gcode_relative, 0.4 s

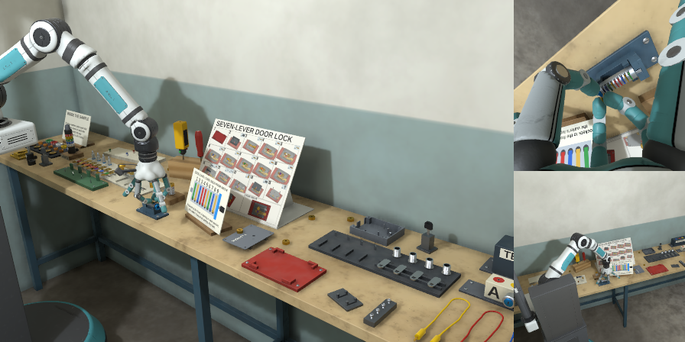R 261 -538 56, -1 1 -100, 98 -18 -1, 10, tips 0 -13 133, 109 -35 133, 8 10 132, -8 11 133, -113 -37 129. Base. Camera -876 -1740 750, 77 53 -35, 55 -83 -5

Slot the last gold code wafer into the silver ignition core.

G91 G1 X-1.6 Y-0.7 Z1.1 A1.0 B7.8 C0.1 S8.7
M100 (middle) -0.9 0.5 0.6
